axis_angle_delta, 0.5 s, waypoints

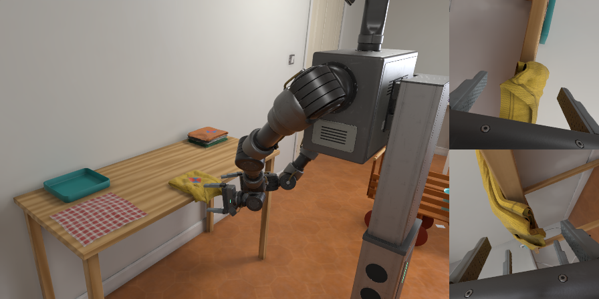R 577 -24 -3, 68 72 -12, -17 -1 -98, 101. L 573 90 -3, 91 37 -16, 17 0 99, 101. Base. Camera -261 991 692, 60 -72 -36, -76 -65 3

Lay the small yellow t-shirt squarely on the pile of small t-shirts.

right position: 5.3 0.2 0.0; rotation: -0.62 0.23 -0.75 0.1
left position: 5.4 0.2 -0.1; rotation: -0.17 0.99 0.01 0.5
base: 0.0 0.0 0.0
